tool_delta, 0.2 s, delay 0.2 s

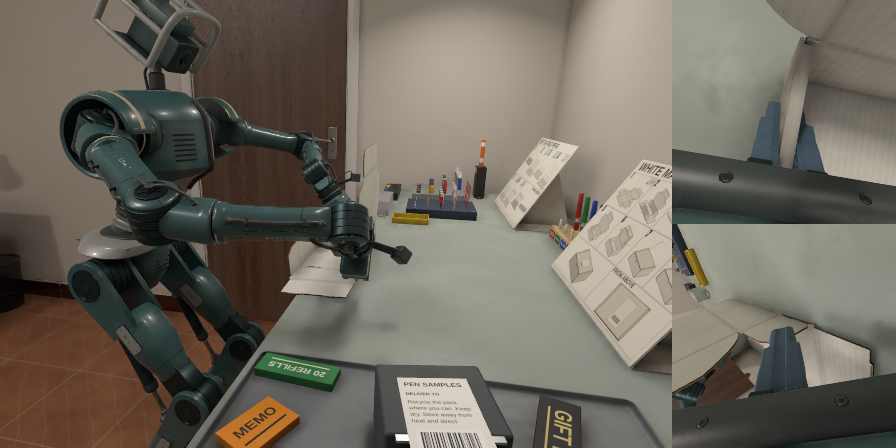R 58 295 784, 18 59 79, -13 81 -57, 0. L 65 336 1125, 58 80 -12, -23 2 -97, 9. Base. Camera 1165, 0 27 96, 100 -1 0

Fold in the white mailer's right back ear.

R494485546500503501500 L500500500500500500491
